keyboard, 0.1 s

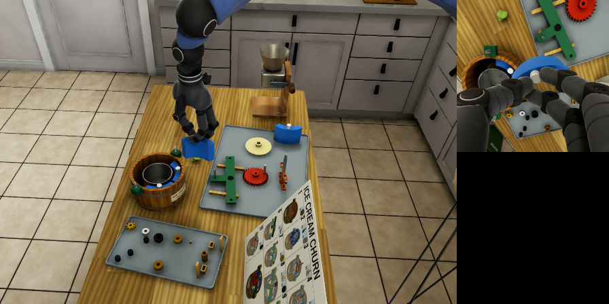R -84 713 858, 2 100 1, 84 -1 -55, 0, tips 0 -11 175, 15 17 177, -15 0 174. Base. Camera 947, 1 67 74, 100 -1 0

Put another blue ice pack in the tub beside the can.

> a26 f4 w8 q6
